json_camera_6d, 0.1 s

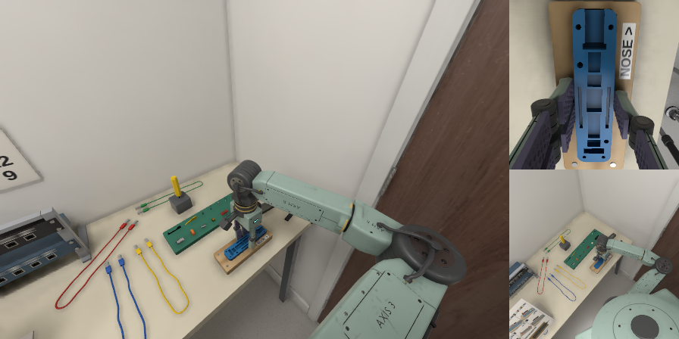R -26 223 605, -1 83 56, 67 43 -61, 37. Base. Camera 565, 0 -82 -57
{"arm": {"position": [-0.026, 0.223, 0.605], "rotation": [0.747, -0.369, 0.553, 0.665, 0.427, -0.613], "gripper": 0.037}, "base": [0.000, 0.000, 0.000]}

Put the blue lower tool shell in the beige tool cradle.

{"arm": {"position": [-0.026, 0.224, 0.606], "rotation": [0.747, -0.369, 0.554, 0.665, 0.426, -0.613], "gripper": 0.051}, "base": [0.000, 0.000, 0.000]}
